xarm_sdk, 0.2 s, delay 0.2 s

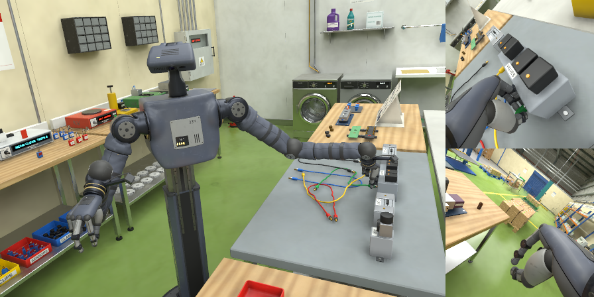R 490 -409 244, 33 -14 -93, 81 -47 35, 19, tips 11 23 124, 20 37 119, 4 78 126, -10 41 60, -22 40 54. L 318 763 58, -1 -1 -100, 56 -83 0, 9, tips 14 -35 124, 22 -61 126, 3 -58 125, -10 -43 56, -22 -42 51. Base. Camera 1407 -352 778, -88 34 -33, 38 92 -8
right.set_servo_cartesian([490.1, -409.1, 244.2, 159.3, -2.4, 60.6])
right.set_gripper_position(170)
right.move_thumb(11.4, 23.3, 123.6)
right.move_index(20.0, 36.8, 119.0)
right.move_middle(3.6, 78.2, 125.5)
right.move_ring(-9.8, 41.2, 59.8)
right.move_little(-21.6, 40.2, 54.3)
left.set_servo_cartesian([318.0, 763.1, 58.0, 179.9, 0.8, 33.8])
left.set_gripper_position(82)
left.move_thumb(13.6, -35.2, 123.6)
left.move_index(21.8, -60.9, 125.5)
left.move_middle(3.1, -58.2, 124.6)
left.move_ring(-10.0, -43.2, 56.1)
left.move_little(-21.9, -41.7, 51.3)
base.move(0.0, 0.0, 0.0)

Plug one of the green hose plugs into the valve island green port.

right.set_servo_cartesian([492.4, -407.8, 244.0, 159.4, -2.2, 60.6])
right.set_gripper_position(166)
right.move_thumb(11.4, 23.4, 123.6)
right.move_index(20.0, 37.6, 119.1)
right.move_ring(-9.8, 41.1, 59.8)
right.move_little(-21.0, 40.2, 53.8)
left.set_servo_cartesian([312.6, 758.4, 55.5, 182.3, -9.2, 35.5])
left.set_gripper_position(137)
left.move_thumb(14.0, -31.4, 123.5)
left.move_index(21.2, -64.9, 125.4)
left.move_middle(2.6, -61.7, 124.7)
left.move_ring(-10.2, -43.1, 55.8)
left.move_little(-21.2, -40.8, 52.1)
base.move(0.2, 0.0, -0.1)
